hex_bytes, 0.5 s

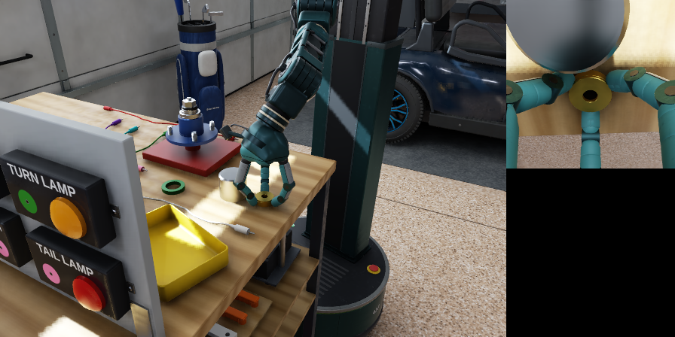R 21 453 699, 0 100 0, 89 0 46, 33, tips 0 -25 152, 21 12 152, -22 13 152. Base. Camera 1308, 0 49 87, 100 0 0

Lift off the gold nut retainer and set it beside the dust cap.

800800800800800800ABE80075481E8AB85E82275785D822800800800
